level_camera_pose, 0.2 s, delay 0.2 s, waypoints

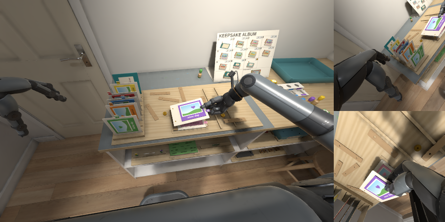R 180 474 391, -96 27 -11, 26 96 6, 0, tips 17 39 123, 24 55 125, 6 55 124, -14 42 56. L -336 266 203, -1 100 0, -21 0 -98, 96, tips 17 13 122, 29 -106 123, 6 -107 125, -18 -107 121. Base. Head -8 52. Camera 573, 0 79 62, 100 0 0
R545618348404527489526596506000t500500500i500500500m500500500r500500500 L416567301499600500479500402096t500500500i500500500m500500500r500500500 B500500500 E500500

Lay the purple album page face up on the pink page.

R545621348t504527488i499485493m500488494
